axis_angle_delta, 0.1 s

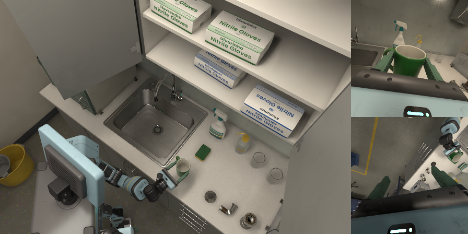R 295 -253 1525, 18 0 -98, 0 100 0, 110. L 519 159 1108, 83 55 -1, 55 -83 1, 77. Camera 409 -354 2547, 7 50 -86, 99 -14 1

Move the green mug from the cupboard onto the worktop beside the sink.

right position: 0.0 0.0 0.0
left position: 0.2 -0.6 -5.1; rotation: 0.48 0.34 -0.81 0.4; gripper: 6.7
